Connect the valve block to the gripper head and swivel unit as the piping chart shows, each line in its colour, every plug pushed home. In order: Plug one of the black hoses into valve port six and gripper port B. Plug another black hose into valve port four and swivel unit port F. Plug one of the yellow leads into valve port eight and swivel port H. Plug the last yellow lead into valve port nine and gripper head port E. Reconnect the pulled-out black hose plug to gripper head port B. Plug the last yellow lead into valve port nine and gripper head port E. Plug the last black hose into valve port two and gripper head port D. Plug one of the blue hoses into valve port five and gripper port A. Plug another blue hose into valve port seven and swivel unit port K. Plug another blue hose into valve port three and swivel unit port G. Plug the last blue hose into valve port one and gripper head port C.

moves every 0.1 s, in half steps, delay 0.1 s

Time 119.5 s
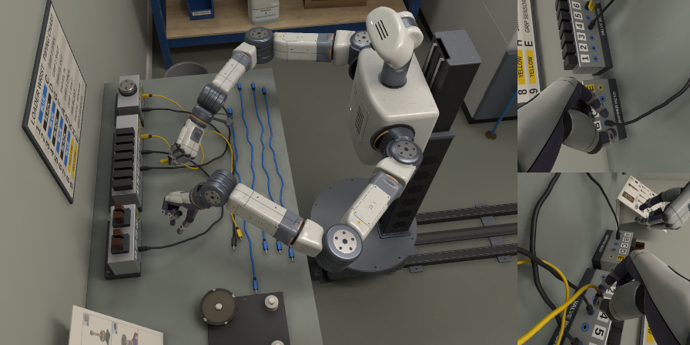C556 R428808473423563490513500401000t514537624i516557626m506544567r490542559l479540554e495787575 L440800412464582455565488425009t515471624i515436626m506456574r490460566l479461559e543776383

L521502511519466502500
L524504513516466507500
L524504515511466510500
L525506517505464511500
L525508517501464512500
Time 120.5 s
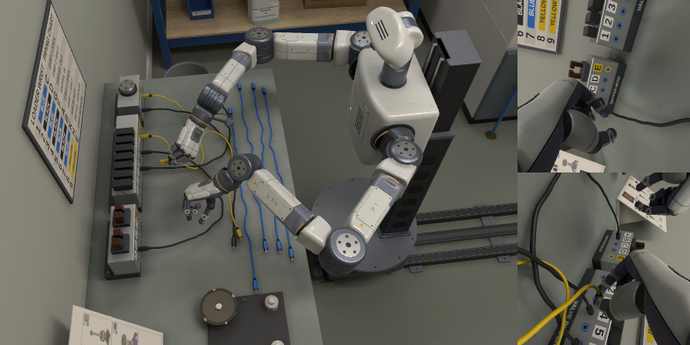C556 R428809473423563490513500401000t514537624i516557626m506544567r490542559l479540554e495787575 L452802419478583448596510475009t515471624i515436626m506456574r490460566l479461559e545777381

L516508517481468509500
L516506515479468505500
L516506515478468503500
L514506515478470503500
L513506513480472503500
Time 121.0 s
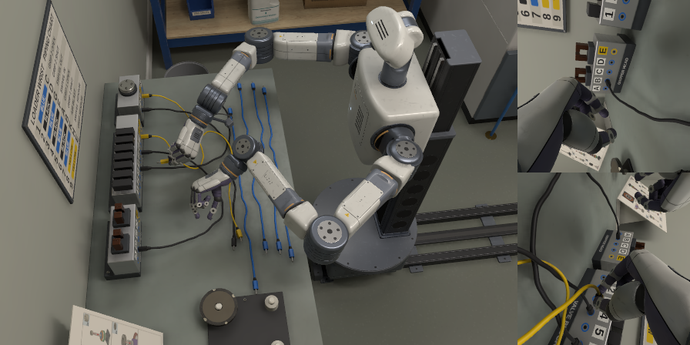C556 R428809473423563490513500401000t514537624i516557626m506544567r490542559l479540554e495787575 L457803422490571430599515502009t515471624i515436626m506456574r490460566l479461559e535776389

L511506510484478502500
L506504507490484500500
L503500503494492499500
hold
hold
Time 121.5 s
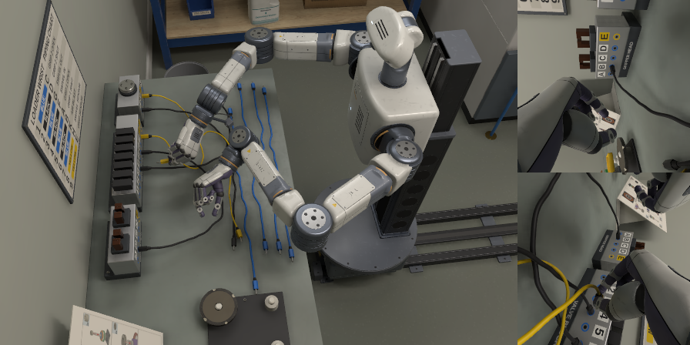C556 R428809473423563490513500401000t514537624i516557626m506544567r490542559l479540554e495787575 L459804424502562422597518517009t515471624i515436626m506456574r490460566l479461559e527776397

hold
B495500500
B483500500
B467500499
B456500499
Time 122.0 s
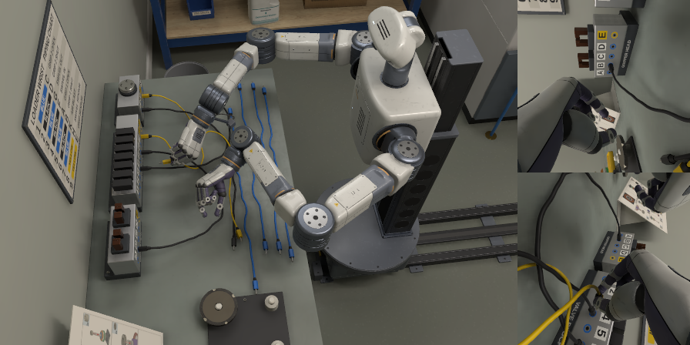C556 R431810474423563490513500401000t514537624i516557626m506544567r490542559l479540554e497787575 L463805425503562421597517517009t515471624i515436626m506456574r490460566l479461559e530776397

B456500499
B467500500
B485500500
hold
hold
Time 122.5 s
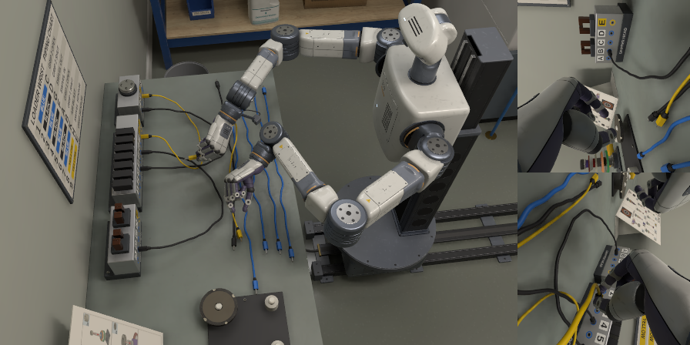C556 R449808476422562490513500401000t514537624i516557626m506544567r490542559l479540554e515787578 L480803427502562421597518516009t515471624i515436626m506456574r490460566l479461559e548776399

hold
hold
hold
hold
hold
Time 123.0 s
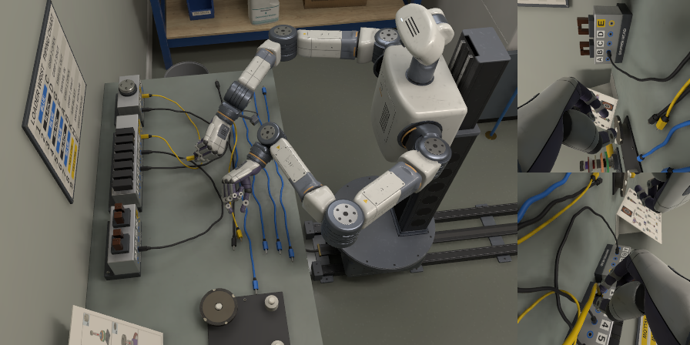C556 R448808476423563490512500401000t514537624i516557626m506544567r490542559l479540554e515787578 L479804427502562421597518516009t515471624i515436626m506456574r490460566l479461559e547776399

hold
hold
hold
L500522498500498500500t500497499i500504499
L499544496t501493498i501508498m500500498r500500498l500500499
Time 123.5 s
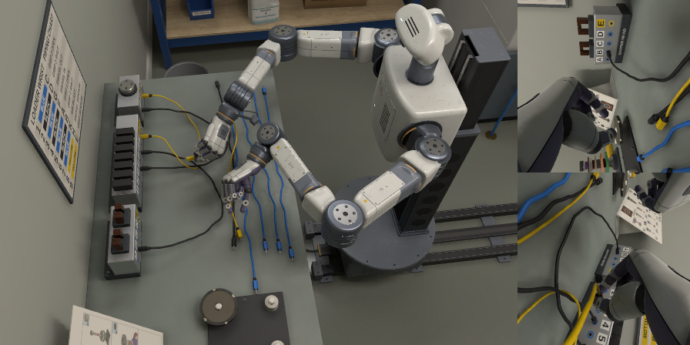C556 R448809476423563490513500401000t514537624i516557626m506544567r490542559l479540554e515787578 L479804427502562421597518516009t515471624i515436626m506456574r490460566l479461559e547776399

L499566494500496500500t500498500i500502500m500500499r500500499l501500500
L499572494500496500500t500496499i500504499m500500499r500500499l500500499
L501574496500496500500t500493499i501507498m500500497r500500497l501500498
L501564496t500501500i500501500m500500501r500500501l500500501e497526505
L501550498t500499500i500502500m500500501r500500501l500499500
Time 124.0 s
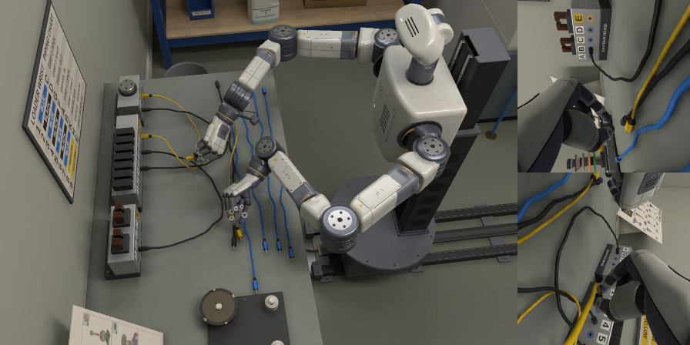C556 R448809476423563490512500401000t514537624i516557626m506544567r490542559l479540554e515787578 L479821425505562422596518520000t515462623i517446623m506456572r490460564l479461558e546784400

L502536500t500504502i499494502m500500502r500500502l500500502
L502526501m500500501
L505520503
L504514501t500501500
L504514499t502503500i500499500
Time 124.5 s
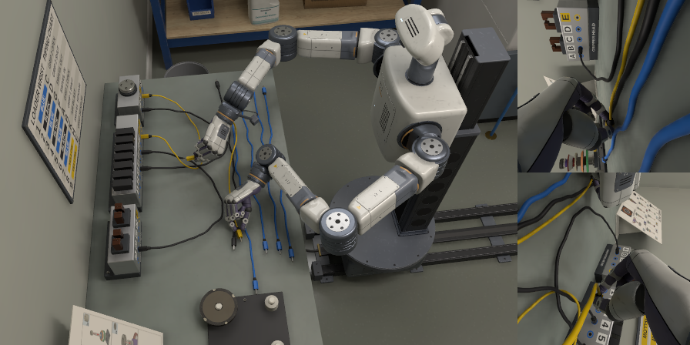C556 R448808476423563490512500401000t514537624i516557626m506544567r490542559l479540554e515787578 L480828426504562421596518520001t513464624i515440626m506456574r490460566l479461560e546788400

L501514498
Lt504505501
Lt505506502
L501512498501500498500t506507502
Lt507507503
Lt505501502i501506500
Lt504499502
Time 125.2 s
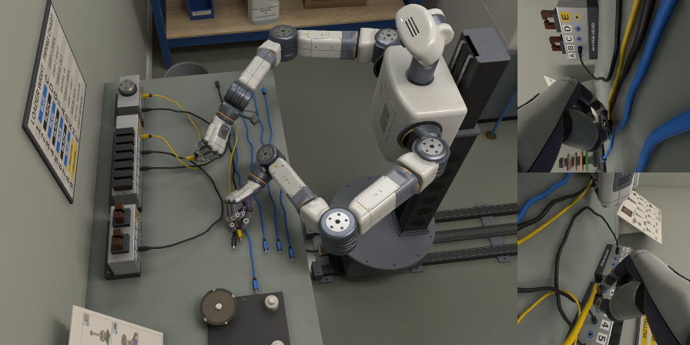C556 R448808476423563490513500401000t514537624i516557626m506544567r490542559l479540554e515787578 L480828426504562422596518520001t512464623i515439626m506456574r490460566l479461560e546789400

Lt503497501i501507500
Lt503496501i501509499
Lt504494500i501507499
Li502508498
Lt504492498i502513497m500500499r500500499l500500499
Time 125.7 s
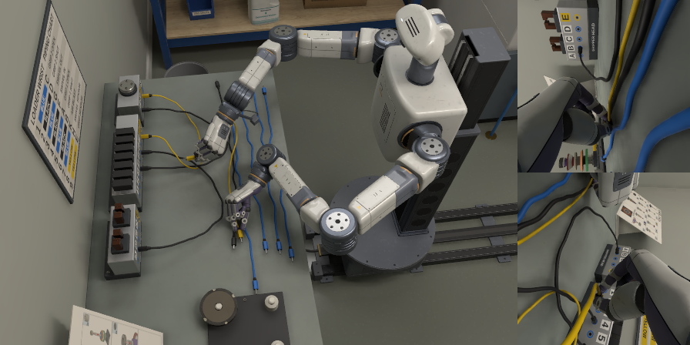C556 R448808476423563490513500401000t514537624i516557626m506544567r490542559l479540554e515787578 L480828426504562422596518520000t511461625i515441627m506456574r490460566l479461560e546789400

Lt504489497i503515496m500500497r500500497l500500498
Ll501500497
Lt504489496i503516495m500500497r500500497
Lt504488496i503517495m500500497r500500497l501499497
Lt504487495i503518494m500500497r500500497
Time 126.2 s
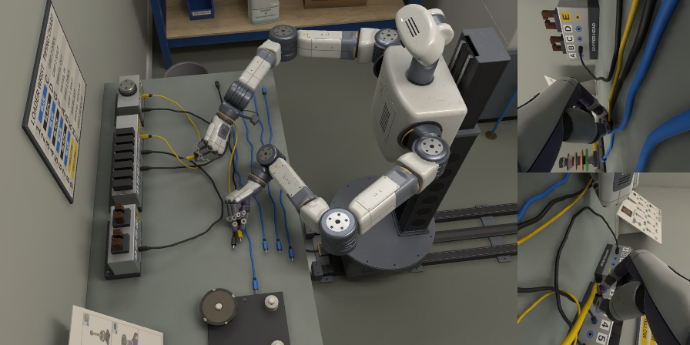C556 R448808476423563490513500401000t514537624i516557626m506544567r490542559l479540554e515787578 L480828426504562421596519520000t512460625i516442627m506456571r490460563l479461557e546789400

Lt504486495i503520493m500500497r500500497l500500498
L501512498m500500497r500500497l500500498
L501508498
Rt503507498 L501504496m500500497r500499498l500499498
L501498498t504490497i503516495
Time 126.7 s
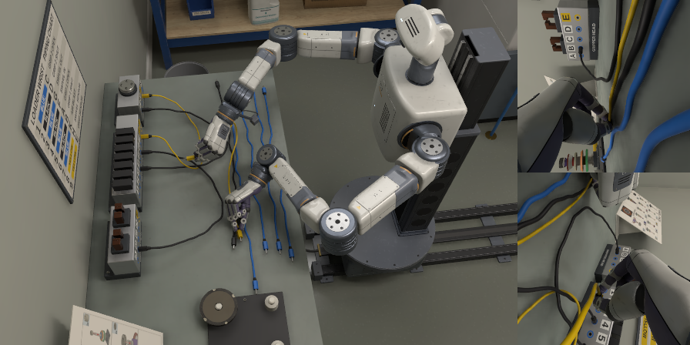C556 R448808476423563490512500401000t514537624i516557626m506544567r490542559l479540554e515787578 L480828426504562421596519520000t512459624i516442627m506456566r490460559l479460553e546789400

L501490498t503491498i502514496m500499499r499498500l500499499
L500478500
L500468502m500500502r500499501l500500501
L500458508t503492497i502509497
L498454511t503490496i502510496m501500500r500500499l500499500e493470506
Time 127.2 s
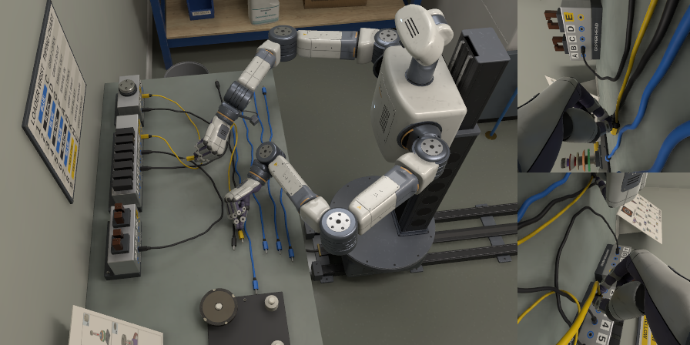C556 R448809476423563490513500401000t515537624i516557626m506544567r490542559l479540554e515787578 L480824426505562422596518520000t513458625i517449626m506456565r490458558l478459552e546787400

Rt501507498 L499450513t503492497i501508497m500500499r499500500l501500500e493468506
L498452511t503490497i501511496
L500462508t503488496i502513495m500500499r500499499l500500499
L499474504m500499499r500499498
L499484502t503492498i501508497m500499498r500499498l500499498
